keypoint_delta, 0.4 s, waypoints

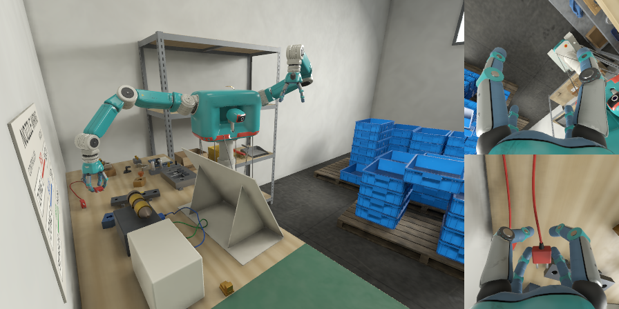R -628 444 927, -5 100 5, 100 5 5, 40, tips 0 -25 123, 25 0 123, 0 29 124, -29 0 124. L 296 77 1134, 0 100 0, -87 0 -49, 126, tips 0 73 123, 73 0 123, 0 -73 123, -73 0 123. Base. Camera 510, 0 30 95, 100 1 0

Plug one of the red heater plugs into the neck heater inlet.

R551455494525503507494499481t500500500i500500500m500479491r522500491 L500500499500500502500500502 B500500500
